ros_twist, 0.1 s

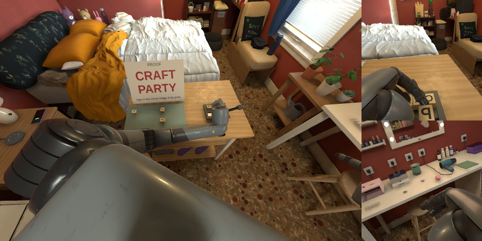R 420 -410 1080, 76 -4 -65, -10 -99 -6, 96, tips 17 -13 122, 29 106 123, 6 107 125, -18 107 121. L 636 8 858, 41 -38 -83, -72 -69 -4, 12, tips 16 -27 123, 25 -65 124, 6 -45 64, -14 -43 56. Base. Head 27 58. Camera 112 32 1448, 48 25 -84, 46 -89 0

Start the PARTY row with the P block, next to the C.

right_twist: {linear: {x: 0.000, y: 0.000, z: 0.000}, angular: {x: 0.00, y: 0.00, z: 0.00}}
right_gripper: {position: 0.096}
right_thumb: {thumb_x: 0.000, thumb_y: 0.000, thumb_z: 0.000}
right_index: {index_x: 0.000, index_y: 0.000, index_z: 0.000}
right_middle: {middle_x: 0.000, middle_y: 0.000, middle_z: 0.000}
right_ring: {ring_x: 0.000, ring_y: 0.000, ring_z: 0.000}
left_twist: {linear: {x: 0.003, y: -0.007, z: -0.005}, angular: {x: 0.00, y: 0.00, z: 0.00}}
left_gripper: {position: 0.000}
left_thumb: {thumb_x: 0.000, thumb_y: 0.000, thumb_z: 0.000}
left_index: {index_x: 0.000, index_y: 0.000, index_z: 0.000}
left_middle: {middle_x: 0.000, middle_y: 0.000, middle_z: 0.000}
left_ring: {ring_x: 0.000, ring_y: 0.000, ring_z: 0.000}
cmd_vel: {linear: {x: 0.000, y: 0.000}, angular: {z: 0.00}}
head: {pan: 0.00, tilt: 0.00}
